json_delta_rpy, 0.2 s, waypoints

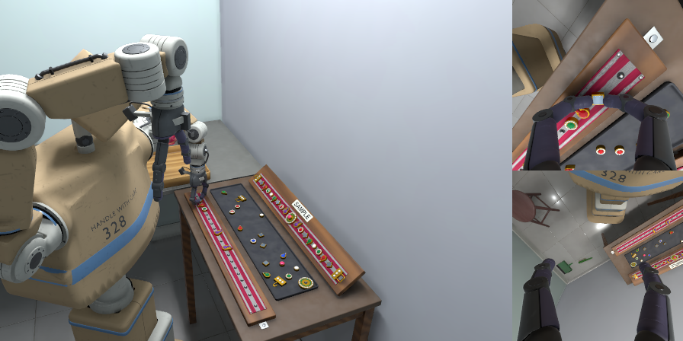R 279 -100 540, 0 0 -100, 0 100 0, 126, tips 0 -74 146, 0 74 147. L 73 558 20, 0 1 -100, 17 99 1, 13, tips 0 15 128, 0 -14 129. Base. Camera 589 -758 947, -18 85 -49, 97 22 2

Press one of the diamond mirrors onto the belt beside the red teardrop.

{"right": {"position": {"x": 0.5, "y": 1.7, "z": 0.2}}, "left": {"position": {"x": 0.2, "y": 0.3, "z": 1.3}, "rotation": {"roll": -0.2, "pitch": 0.1, "yaw": 0.0}, "grip": 0.08, "thumb": {"thumb_x": 0.0, "thumb_y": 1.5, "thumb_z": 0.0}, "index": {"index_x": 0.0, "index_y": -0.5, "index_z": 0.0}}, "base": {"forward": 0.2, "left": 0.0, "turn_left": 0.0}}
